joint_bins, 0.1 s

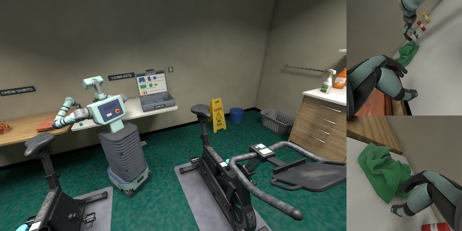R joints 74 39 -37 73 62 -87 65, 719 -179 84, 9 0 -100, 100 -2 9, 42, tips 13 12 104, 18 67 105, 4 67 105. L joints 67 46 -26 114 91 -102 57, 547 96 169, 9 -9 -99, -79 60 -13, 42, tips 12 -12 104, 18 -67 105, 3 -67 105. Torso joints 162. Base. Camera -1369 656 822, 56 -69 -46, -80 -60 -8

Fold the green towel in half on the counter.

134 120 125 106 125 139 119 134 128 128 128 128 128 128 128 128 128 127 123 134 113 130 133 104 135 128 128 128 128 128 128 128 128 128 128 128 128 128
